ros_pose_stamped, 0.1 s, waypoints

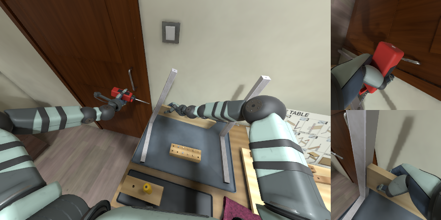R 608 54 163, -4 77 -63, 100 2 -4, 9, tips 14 25 104, 18 47 105, 4 48 104, -10 48 101. L 629 287 291, 89 -36 28, -40 -31 86, 8, tips 15 -28 100, 19 -51 104, 3 -45 101, -10 -54 101. Base. Head 6 48. Camera 134 11 700, 67 6 -74, 10 -100 0
right_pose: {position: {x: 0.6085, y: 0.0535, z: 0.1631}, orientation: {x: -0.638, y: -0.640, z: -0.285, w: 0.319}}
right_gripper: {position: 0.0094}
right_thumb: {thumb_x: 0.0135, thumb_y: 0.0252, thumb_z: 0.1042}
right_index: {index_x: 0.0177, index_y: 0.0468, index_z: 0.1048}
right_middle: {middle_x: 0.0038, middle_y: 0.0476, middle_z: 0.1041}
right_ring: {ring_x: -0.0102, ring_y: 0.0484, ring_z: 0.1006}
left_pose: {position: {x: 0.6290, y: 0.2867, z: 0.2906}, orientation: {x: 0.560, y: 0.215, z: 0.585, w: 0.546}}
left_gripper: {position: 0.0082}
left_thumb: {thumb_x: 0.0150, thumb_y: -0.0275, thumb_z: 0.1004}
left_index: {index_x: 0.0185, index_y: -0.0514, index_z: 0.1036}
left_middle: {middle_x: 0.0035, middle_y: -0.0452, middle_z: 0.1008}
left_ring: {ring_x: -0.0098, ring_y: -0.0538, ring_z: 0.1009}
base: {forward: 0.0000, left: 0.0000, turn_left: 0.000}
head: {pan: 0.097, tilt: 0.835}

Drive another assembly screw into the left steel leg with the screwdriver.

right_pose: {position: {x: 0.6095, y: 0.0473, z: 0.1658}, orientation: {x: -0.651, y: -0.626, z: -0.292, w: 0.314}}
right_gripper: {position: 0.0000}
right_thumb: {thumb_x: 0.0200, thumb_y: 0.0711, thumb_z: 0.0737}
right_index: {index_x: 0.0164, index_y: 0.0217, index_z: 0.0898}
right_middle: {middle_x: 0.0044, middle_y: 0.0317, middle_z: 0.0940}
right_ring: {ring_x: -0.0097, ring_y: 0.0433, ring_z: 0.0985}
left_pose: {position: {x: 0.6290, y: 0.2856, z: 0.2907}, orientation: {x: 0.556, y: 0.220, z: 0.586, w: 0.547}}
left_gripper: {position: 0.0000}
left_thumb: {thumb_x: 0.0196, thumb_y: -0.0616, thumb_z: 0.0833}
left_index: {index_x: 0.0143, index_y: -0.0192, index_z: 0.0874}
left_middle: {middle_x: 0.0037, middle_y: -0.0424, middle_z: 0.0996}
left_ring: {ring_x: -0.0093, ring_y: -0.0475, ring_z: 0.0992}
base: {forward: 0.0000, left: 0.0001, turn_left: 0.001}
